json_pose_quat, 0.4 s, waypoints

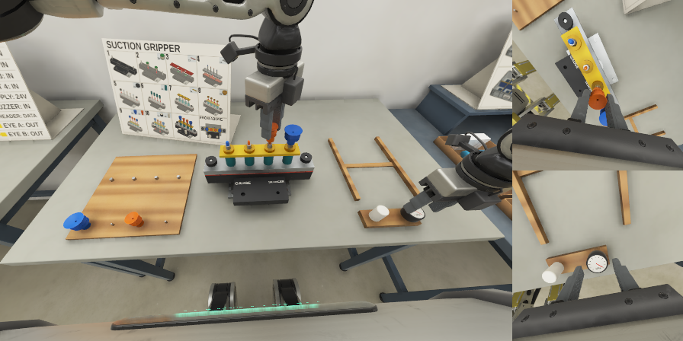R 272 -403 59, 0 0 -100, 0 -100 0, 53. L 413 -53 188, 1 0 -100, 76 -65 0, 28. Base. Head -3 52. Camera 115 -4 425, 61 -3 -79, -5 -100 0
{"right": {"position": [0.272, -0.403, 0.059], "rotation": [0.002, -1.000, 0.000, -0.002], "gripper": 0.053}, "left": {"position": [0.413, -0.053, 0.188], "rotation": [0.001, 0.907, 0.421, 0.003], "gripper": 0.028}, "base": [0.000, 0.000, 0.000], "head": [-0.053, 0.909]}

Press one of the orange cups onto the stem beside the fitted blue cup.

{"right": {"position": [0.271, -0.403, 0.059]}, "left": {"position": [0.413, -0.053, 0.180], "rotation": [0.002, 0.907, 0.420, 0.003], "gripper": 0.019}, "head": [-0.053, 0.908]}
